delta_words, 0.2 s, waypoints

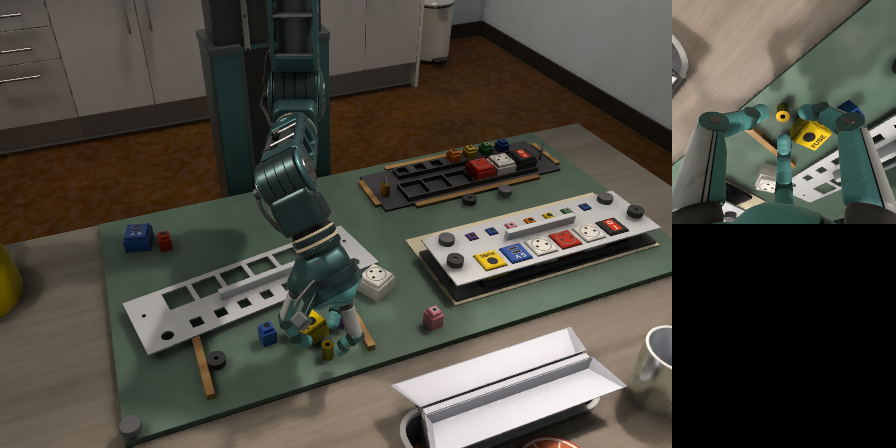R -18 649 589, 0 100 0, -67 0 74, 41, tips 0 -29 152, 25 14 152, -24 14 152. Base. Camera 1457, 0 61 79, 100 1 0

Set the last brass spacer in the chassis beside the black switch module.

R right 1 down 8 tipaway 0 close 12t500508500i492496500m507496500 B500500500
